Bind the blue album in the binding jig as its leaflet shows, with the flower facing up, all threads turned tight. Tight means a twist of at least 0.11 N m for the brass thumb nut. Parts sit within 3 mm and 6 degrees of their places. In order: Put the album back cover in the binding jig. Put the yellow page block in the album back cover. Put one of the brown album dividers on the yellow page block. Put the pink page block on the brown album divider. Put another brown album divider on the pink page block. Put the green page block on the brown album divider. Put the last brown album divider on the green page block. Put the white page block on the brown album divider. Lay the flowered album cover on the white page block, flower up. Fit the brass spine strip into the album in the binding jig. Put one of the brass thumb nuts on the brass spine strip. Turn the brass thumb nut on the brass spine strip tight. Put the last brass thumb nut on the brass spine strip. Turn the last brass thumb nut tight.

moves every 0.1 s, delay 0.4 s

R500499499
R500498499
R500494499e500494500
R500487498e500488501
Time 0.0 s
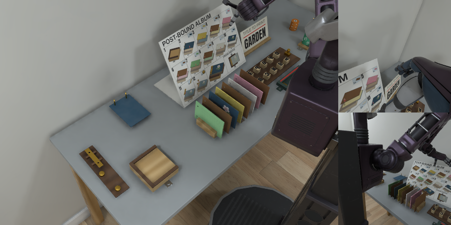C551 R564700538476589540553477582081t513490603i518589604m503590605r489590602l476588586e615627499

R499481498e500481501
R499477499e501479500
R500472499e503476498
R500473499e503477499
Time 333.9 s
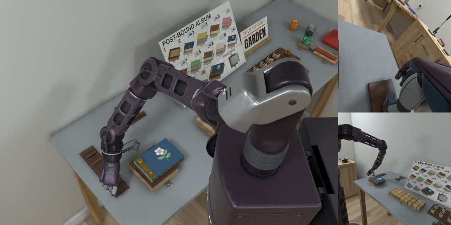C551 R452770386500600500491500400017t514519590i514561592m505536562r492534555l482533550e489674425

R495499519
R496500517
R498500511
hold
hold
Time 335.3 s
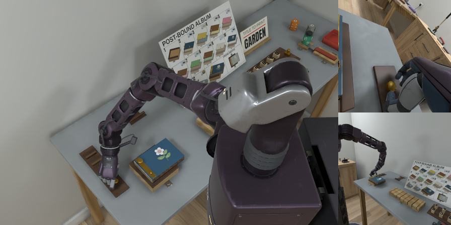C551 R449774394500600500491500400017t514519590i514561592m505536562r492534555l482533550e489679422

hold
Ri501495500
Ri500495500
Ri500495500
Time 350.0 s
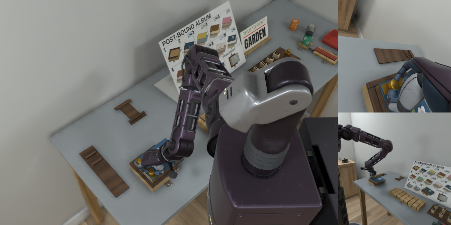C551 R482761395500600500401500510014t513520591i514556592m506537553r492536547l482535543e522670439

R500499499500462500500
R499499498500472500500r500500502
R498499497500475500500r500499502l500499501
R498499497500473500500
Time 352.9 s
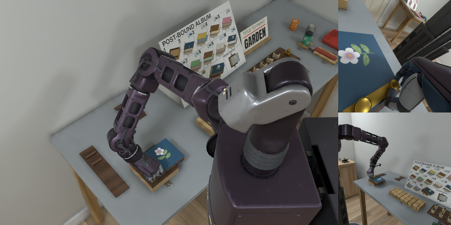C551 R482761394500600500586500450007t514525590i515552591m506537558r492534552l483532547e494666430

R500500500500557500500m500500498l500501498
R500500500500556500500
R501499500500545501500m500501498r499501499
R501499500500534501500
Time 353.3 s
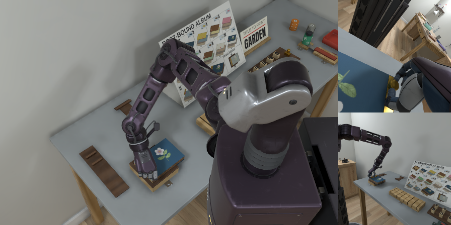C551 R481761394500600500522500402007t514525590i515551591m506537556r492534550l483533545e508664437

R501500499500528500500
R501500499500527499500
R501500499501535500500r500501499l500501499
R501500499501547500500
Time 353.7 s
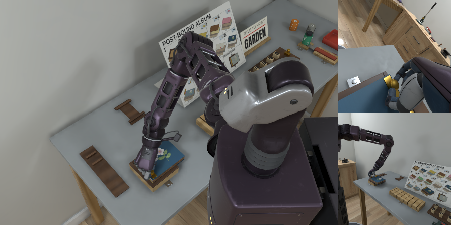C551 R481761395500600500452499412007t514525590i515552592m506538553r492534548l482533544e518662440

R501500499500555501500
R501500499499557501500
R501500498499552500500
R501500498500545500500t501505498r500501500l500501500
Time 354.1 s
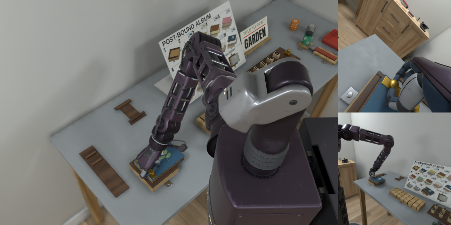C551 R481762395500600500418500443007t514525590i515552592m506538553r491535548l482534543e524664440

R501500497501529500500t500502499i500497499
Rt500499500i500501500r500499500l500499500
R500500497500493500500t500497500i500503500r500499500l500499500
R500500498500479500500t500495500i500505500
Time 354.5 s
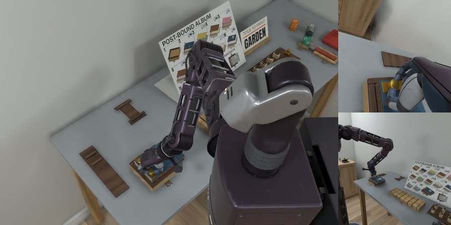C551 R482762396500600499403500524007t514525590i515552592m506538553r492535547l482535543e523673438

R499499499500465500500t499494501i499507500m500499503r500500502l501499502
R499499499500453500500t500497500i499505500m500500505r500499505l501499504
R499499498500446500500m500500505r500500504
R500499498500445499500m500500505r500500502
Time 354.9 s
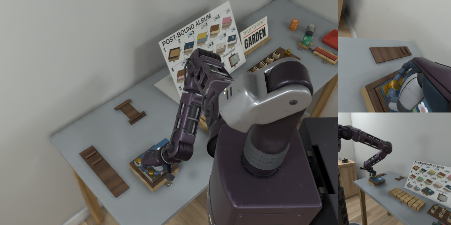C551 R482762395500600500403500526010t514523590i515554592m506538553r492535547l482534543e524673438

R500499499500453499500m500499504r500500502l500500501
R499499499499467500500m500499504l500500501
R498499498499475500500l500500501
R499499498500477500500r500500502l500500501
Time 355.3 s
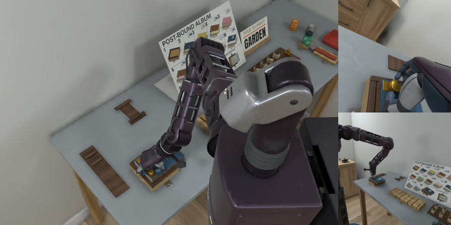C551 R481762395500600500408500460017t514519591i514560592m506538557r492534551l482533546e524665440

R498499498500477500500l500500501
R499500498500467500500r500500502l500500501e480498496
R500500498500454500500l500500501
R501500500501447499500l500500501
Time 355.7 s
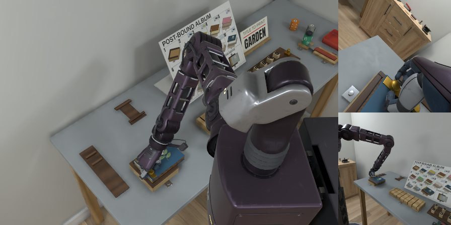C551 R481761395500600500437500422017t514519590i514560592m506537562r492534553l482533547e519662440

R500500499501445499500l500500501
R500500498501445499500
R500500497501445500500
R500499497500444500500l501500501
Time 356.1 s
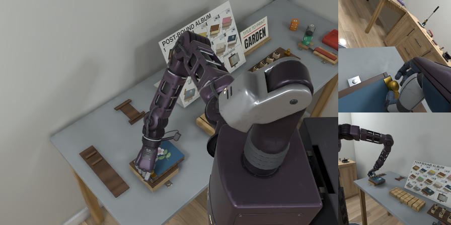C551 R481761394499600499487499401017t514519590i514560592m506537562r492534555l482533549e509662438

R501500498500444499500
R501500498501448499500e476509483
R500500497501454500500t500504500i500496500
R501500497500467500500t500505500i500495500
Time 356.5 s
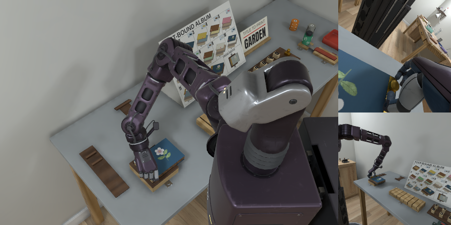C551 R481761394499600500561500421017t514519590i514560592m506537562r492534555l482533549e496665432

R501500497500482500500i500495500
R501500498500493500500i501495500
Ri500495500
Rt500502500i500498500
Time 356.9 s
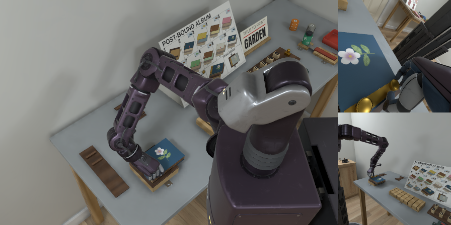C551 R481761394500600500598500479014t514521590i514558592m506537562r492534555l482533550e487667426

Rt500499500i500498499
R500500499500501500500t500502498i501496497m500500499r500500499l500500499
R500500499500510500500t500504497i501493496m500500497r500500497l500500498
R500500499500521500500
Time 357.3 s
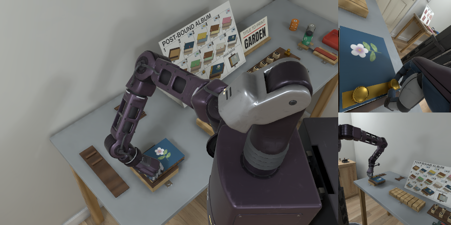C551 R482761394500600500599500489009t514524591i515553592m506537562r492534555l482533550e486668425

R500499499500537500500t501506498i501493497m500500497l500500498
R500499499500549500500t501505499i501494498m500500497r500500498l501500498
R500500500500555500500t501504499i501495499r500500498
R500500500500558500500t501505498i501495498m500500497r500500498l500500498
R500499500500558501500i501494498r500500498l500500498
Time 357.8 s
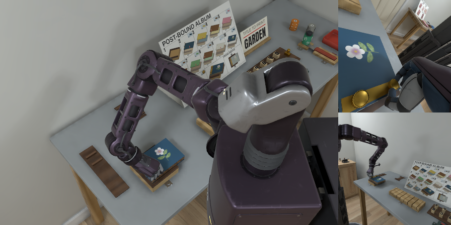C551 R482762394500600500595500469007t514525589i515552591m506537559r492534553l482533548e491668428

R501499500500558501500t501506497m500500498r500500498
R501500500500558500500m500500498r500500498l500500498
R501500500500557500500
R501499499500551501500m500501498r500501498l500501499
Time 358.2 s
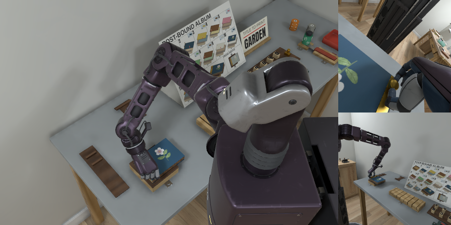C551 R481762394501600500545500411007t514525590i515551591m506537556r492534551l482533546e504666436

R501499499500545501500
R501500499500540500500
R501500499500544500500
R501500498500552500500t502505498i501493497r499501499l500501499
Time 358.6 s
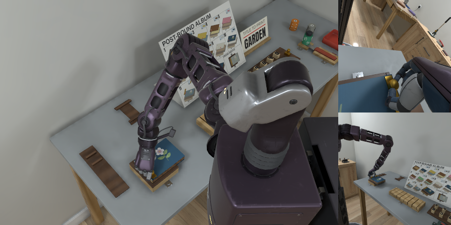C551 R481762395500600500466500406007t514525590i515552592m506537554r492534549l482533544e516662440

R501499498500557500500
R501499498500557500500
R501500498500552501500
R501500498501544501500t501505498i501495497r500501500
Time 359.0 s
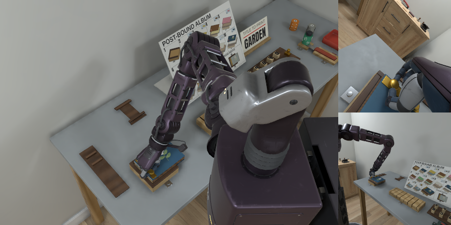C551 R481762395500600500417500444007t514525590i515552592m506538553r492535548l482534544e522664440

R501499497501527500500t500502499i500498499
R500499497500509500500t500499500i500501500r500499500
R500500498500491500500t500497500i500503500r500499500
R500500498500478500500t500495501i500504500
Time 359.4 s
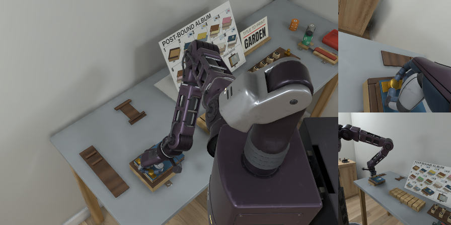C551 R482762396500600500402500518007t515525590i515551592m506538553r491535547l482535543e520673438

R499499498500464500500t499493500i499507499m500499504r500500501l500499503
R498499498500453500500t500497500m500500505r500499505
R499499499500446500500i499503500m500500506r500499504l500498505
R500499499500445500500m500500505
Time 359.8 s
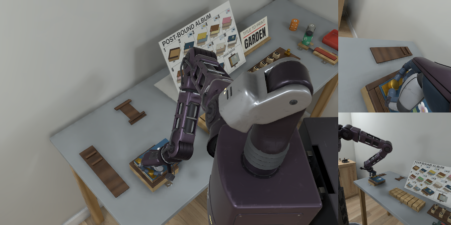C551 R482762395500600500403500524010t514523590i515554592m506538553r492535547l482535543e521672438

R499499499500452500500m500499504r500500504l500500502
R499499499500463500500m499499503l501500501
R498499498499469500500r500500504l501500501
R498499497500470499500m500500501r500500502
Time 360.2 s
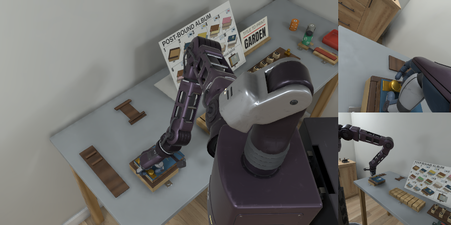C551 R482762395500600500409500459017t514519590i514560592m506537558r492534551l482533547e523664440

R499499498500463499500l500500501
R499500499500452500500l500500501
R500500499500446500500
R500500498501445500500
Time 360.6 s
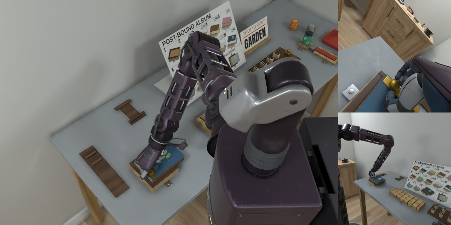C551 R481762395499600500443499418016t514519590i514560592m505536562r492534555l482533549e518662440

R500500497501445499500
R500500497501445499500
R500499497501445500500
R501499498500445500500
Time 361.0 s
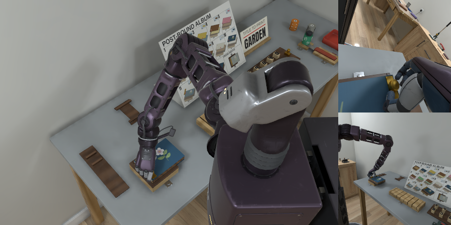C551 R481761395499600499508499400016t514519590i514560592m506536562r492534555l482533550e508664437

R501500497500448500500e469502481
R500500497500455500500t500505500i500495500
R500500497501469500500i501495500
R501500498501483499500i501495500
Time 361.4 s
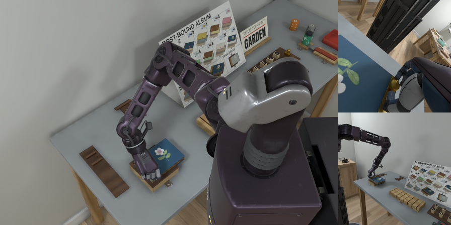C551 R482761394499600500577500436016t514519590i514560592m506536562r492534555l482533550e495667431

Ri501495500
Rt500501500i500498500
Rt500498500i500499499
Rt500500499i500497498r500500499
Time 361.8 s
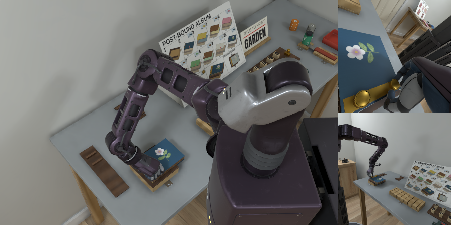C551 R482761394500600500599500486010t514523590i514556592m506536562r492534555l482533550e487668425

R500500498500501501500t500503498i501494497m500500498r500500498l500500498
R500500499500510501500m500500497l501500498
R500500499500522500500t500501500i500497499r500500497
R499500499500538500500m500500497l501500498
R499500499500550500500m500500497r500500498
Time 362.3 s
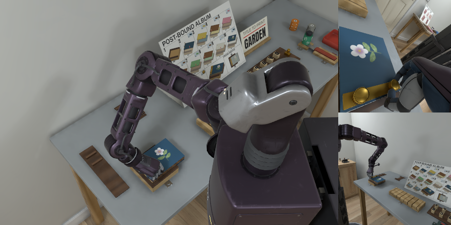C551 R482762394500600500599500489009t514523590i515554592m506536562r492534555l482533550e486668425

R499499500499557500500r500500498l500500498
R500499501499558501500t501501499m500500498
R500500500500557501500t501502499i501497499m500501498r500501498
R500500500500558500500i501496498r500501498l500501499
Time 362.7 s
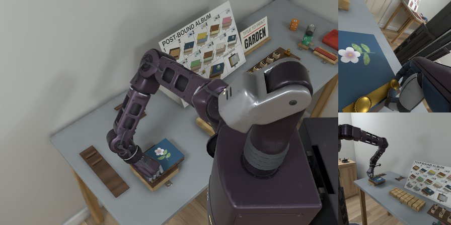C551 R482762394500600501587500451008t514524590i515552591m506536558r492534552l483533547e494668430

R500499500500558500500t501503498m500500498l500501498
R500499500500557501500t501504498i501495498m500500498r500501498
R501499500500553501500
R501499500500550500500t501506498i501493498l500501499
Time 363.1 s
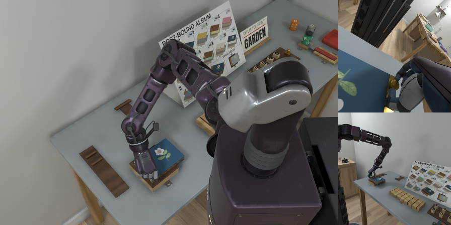C551 R481762394500600501524501403008t514524590i515552591m506537555r492534550l482533545e508665437

R501499499500550500500m500501499r499501499
R501499499500552501500
R501499499500556501500
R501499498500557501500
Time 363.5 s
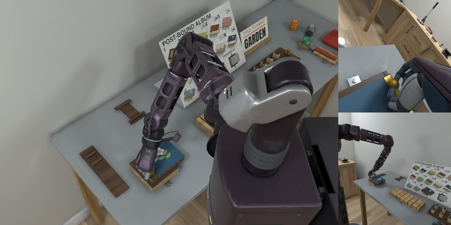C551 R481762395500600500448500415007t515525590i516552591m506537553r492535548l482534544e518663440

R501499498500555500500
R501499498500548500500
R501499498501534500500t500503498i500496498
Rt500501500i500499500
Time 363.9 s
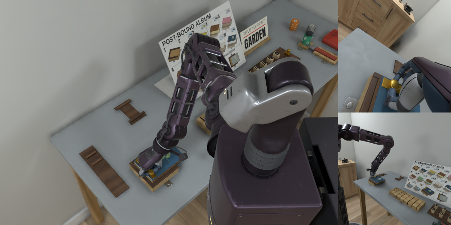C551 R481762395500600500403500474007t515525590i516551592m506538553r491536547l482535543e521667440

R500500498500498500500t500498500i500502500
R500500498500484500500t500496500i500504500
R500499498500470500500t500493500i500508500m500499502r500500501l500500501
R499499498500457500500i499508500m500499505l501498502
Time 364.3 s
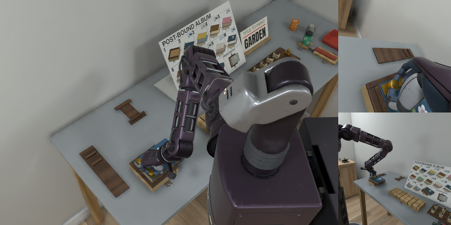C551 R482762395500600500405500532007t514525590i515551592m506538553r491536547l482535543e518674437

R499499499500448500500t500498500i499505500m500498506r500498505l501498503
R499500499500445500500t500501500i499501500m500499506r500499503l500499503
R499499499500446500500m500500505
R499499499500452499500r500500502l500500501
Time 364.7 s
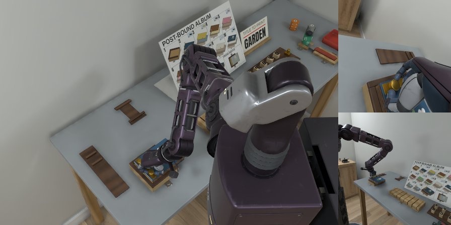C551 R482762395500600500400500503015t514519591i515557592m506538554r491536548l482535543e521668439

R499499498499457499500l500500501
R498498497499456500500e483500497
R500499498500450500500r500500502l501500501
R501500499501447499500m500500501l501500501
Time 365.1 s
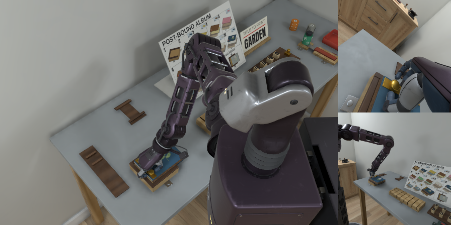C551 R481762395500600501425500434017t514519591i514560592m506536561r491535551l481533547e520663440

R500500498501445499500r500500502l501500501
R499500498500444500500l500500501
R499500498500445500500l500500501
R500500497500445499500l500500501e466507483
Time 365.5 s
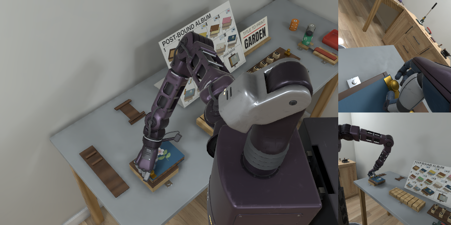C551 R481762394499600500492500400016t514519591i514560592m506537562r491534554l482533548e513664439

R501500497501444499500
R500499497501447500500i500499500
R501500498500452500500t500501500i500498500
R501500498500465500500t500505500i500495500
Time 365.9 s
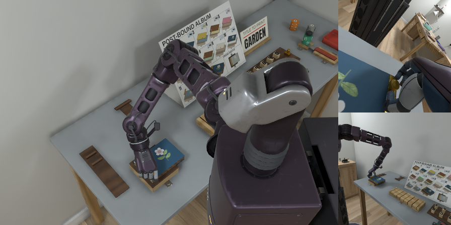C551 R482762394500600499566500425016t514519591i514560592m506537563r491534555l482533549e500668433

R501500498500479500500i501495500
R501499498501491500500i501495500
Ri501495500
Rt500501500i500499500
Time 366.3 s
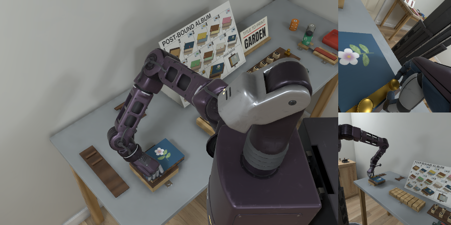C551 R482762394500600499597500477015t514520591i514558592m506537563r491534555l482533549e490670427

Rt500498499i500499499
Rt500501499i500496498m500500499
R500500499500507500500t500503498i501493497m500500497r500500498l501500498
R499500499500519500500t500505498i501493497
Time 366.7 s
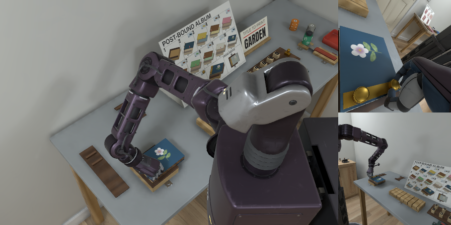C551 R482762394500600500599500489008t514524591i515554592m506537563r491534555l482533549e489670426

R499500499500534500500t501504498m500500497r500500498e513496510
R499500500500547500500t501506498i501492497m500500497r500500498l500500498
R499500500499555501500r500500498
R499500500500558501500m500500497r500500498l500500498
R499499500500558500500r500500498l501501498
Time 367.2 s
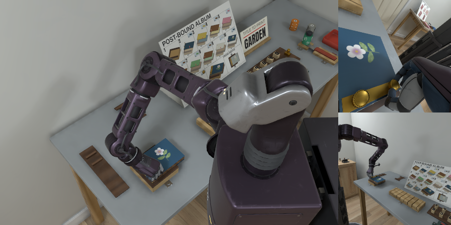C551 R482762394500600500596500472007t514525590i515552591m506537560r491534554l482533548e492669428

R500500501500558500500m500500497r500500498
R500500501500558500500
R500499501500558501500m500500498r500501498l500500498
R500499500499556501500
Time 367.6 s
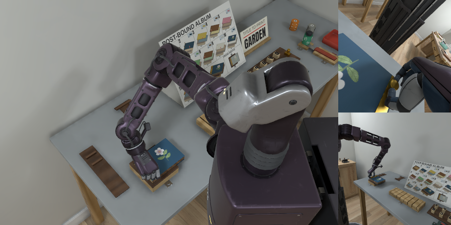C551 R481762394500600500549500413007t514525590i515551592m506537557r491534551l482533546e505667435

R501500500500553500500
R501500500500552500500m500501499r500501498l500501499
R501499500500554500500
R501499499500557500500
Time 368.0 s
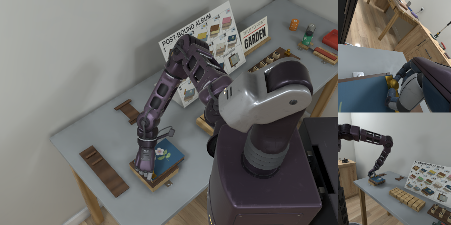C551 R481762394500600500469500405007t514525590i515551592m506537554r492535549l482534544e517663440

R501499499500557500500
R502499499500555500500
R502499498500548500500
R501499498501536500500t501504498i501496498
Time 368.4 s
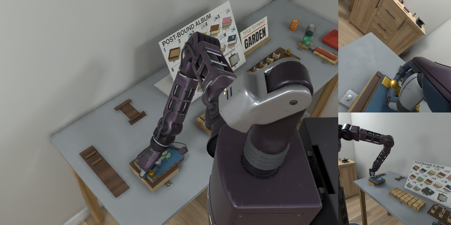C551 R481762395500600500412500453007t514525591i515551592m506538553r492536547l482535543e522665440

R501499498501519500500t500501500i500499500
R500500498500501500500t500498500i500502500
R500500498500485500500t500496500i500504500
R499500499500471500500t499493500i499508499m500500501r500499501l500499501
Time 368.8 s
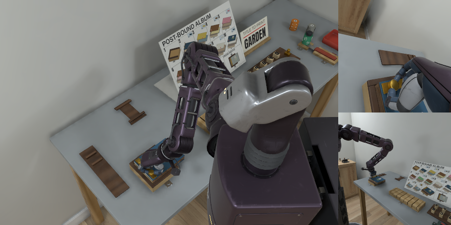C551 R482762395500600500403500524007t514525591i515551592m506538553r492536547l482535542e520674437

R499499499500457500500t500494500i499508499m500499505r500498503l501498502
R499499499500449500500t500499500i499505500m500498506r500499505l500499504
R499499499500445500500i500501500m500499506r500499504l500499503
R500499499500446500500i500499500m500500505l500500505
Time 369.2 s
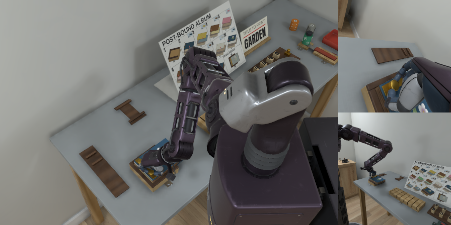C551 R482762395500600500402500519012t514522591i515554592m506538553r492536547l482535542e521671438

R499499499500452500500r500500502
R499499498500458500500r500500502
R498499497500457500500
R499499498500451499500r500500502
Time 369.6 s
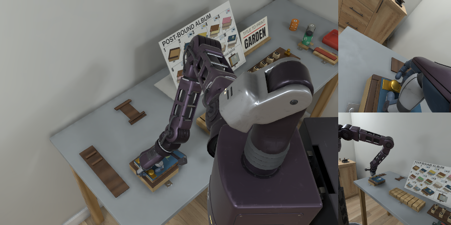C551 R481762395500600500414500449017t514519591i514560592m506536559r492534552l482533546e522664440

R500499498501446499500
R500500499501444499500
R500500498501445499500l500499501
R500500498500444499500
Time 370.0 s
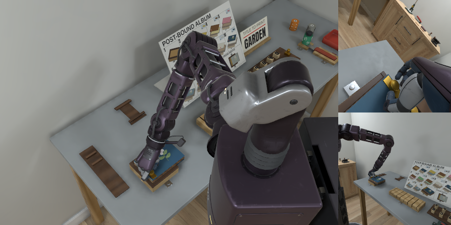C551 R481762394499600500461499408016t514520591i514560591m506537562r492534554l482533549e515663439

R500499498500444500500
R500499498500445500500e466506482
R500500497501448500500
R500500497501451500500
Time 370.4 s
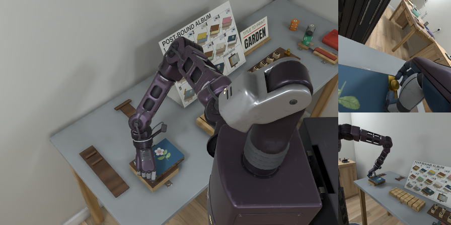C551 R482762394500600500539500408016t514520591i514560591m506537562r492534555l482533550e504667435

R501500498501462500500t501505500i501495500e478501485
R501500498500478500500
R500500498500490500500i500495500
Ri500495500
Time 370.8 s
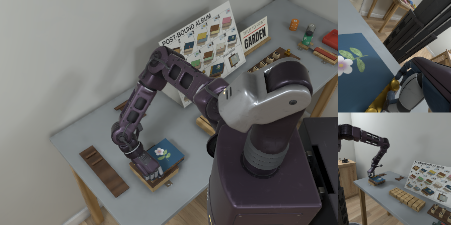C551 R482762394500600500595500469016t514520591i514560591m506537562r492534555l482532550e492669428

Ri499500500
Rt499498500i500499500
Rt500500499i501497499l500501499
R500500499500507500500t500503498i501494498m500500498r500500498l501500498
